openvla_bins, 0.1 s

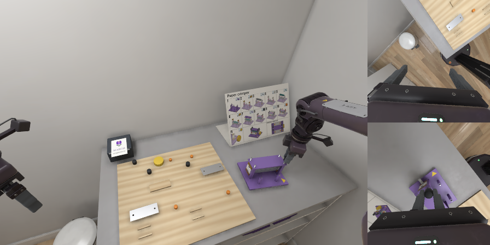R 452 156 754, 0 77 64, -40 58 -71, 21. L -385 168 405, 0 77 64, 89 29 -35, 110. Base. Camera 739, 0 -77 -64

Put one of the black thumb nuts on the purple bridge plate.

128 129 129 128 128 128 29 128 128 128 128 128 128 255 128 128 128
